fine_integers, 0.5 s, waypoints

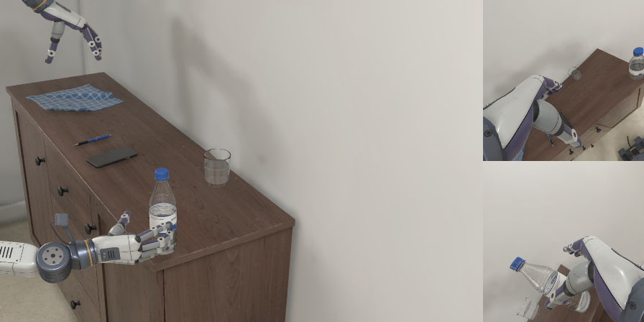R 463 -395 122, 87 49 8, 49 -87 2, 96, tips 15 -13 123, 20 102 125, 4 106 125, -13 107 122, -28 105 102. L 436 -44 415, 0 0 -100, -98 19 0, 96, tips 15 12 123, 22 -106 124, 4 -106 126, -13 -107 122, -28 -101 104. Camera -20 -1519 882, 49 75 -44, 85 -53 3
46302,-39504,12200,-18450,-5099,-20190,9600,1452,-1291,12251,2044,10220,12530,394,10612,12544,-1288,10692,12182,-2788,10461,10205,43564,-4444,41531,20000,-24221,35,9600,1495,1249,12282,2156,-10596,12414,366,-10642,12552,-1270,-10731,12184,-2756,-10142,10381

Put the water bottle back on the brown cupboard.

45125,-40189,12292,-18411,-5095,-20210,9600,1477,-1326,12236,2080,10690,12345,399,10632,12541,-1296,10712,12178,-2780,10489,10211,43556,-4428,41500,20004,-24223,32,9600,1498,1263,12333,2148,-10611,12433,372,-10663,12549,-1263,-10726,12188,-2825,-10457,10181
